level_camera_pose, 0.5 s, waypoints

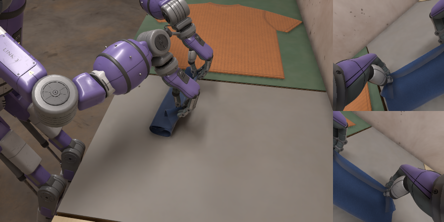R 49 616 785, -12 99 3, 95 12 -27, 0, tips 16 38 125, 22 51 126, 3 45 124, -13 47 122. L 102 615 968, -12 99 3, -95 -12 27, 0, tips 18 -45 124, 19 -60 125, 5 -49 127, -13 -48 122. Base. Camera 1508, 0 62 78, 100 -1 0
R512654446488599503595512473000t500500500i500500500m500500500r500500500 L526654492488599503405488527000t500500500i500500500m500500500r500500500 B500500500

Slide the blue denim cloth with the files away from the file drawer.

R521663444481598505594520473000t505539479i496476488m503491495 L535663489481598505406481527000t502466481i500519492m500514492
